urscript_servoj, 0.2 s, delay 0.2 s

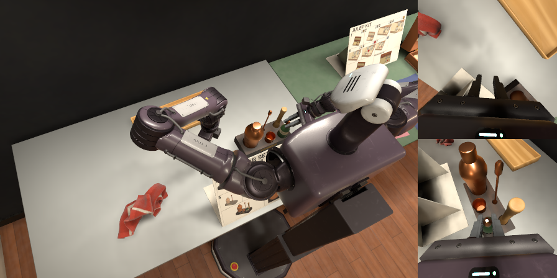R joints 81 86 -122 125 -24 4 46, 348 -194 145, 22 61 -76, 94 -33 0, 18. L joints 114 45 -131 123 -62 2 -157, 385 197 201, 0 0 -100, 65 -76 -1, 26. Torso joints 901. Base. Camera -97 488 1260, 41 -25 -88, -42 -90 6
servoj([1.4062, 1.5009, -2.1297, 2.1793, -0.4121, 0.0782, 0.8002]) # right
rq_move(213) # right
servoj([1.9967, 0.7848, -2.2919, 2.1451, -1.0740, 0.0358, -2.7375]) # left
rq_move(195) # left
set_torso([0.901])
set_base([0.000, 0.000, 0.0000])

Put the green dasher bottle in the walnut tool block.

servoj([1.3484, 1.4437, -2.1527, 2.1205, -0.3322, 0.0781, 0.7777]) # right
rq_move(235) # right
servoj([1.9968, 0.7853, -2.2921, 2.1460, -1.0740, 0.0353, -2.7373]) # left
set_base([0.000, 0.000, -0.0001])
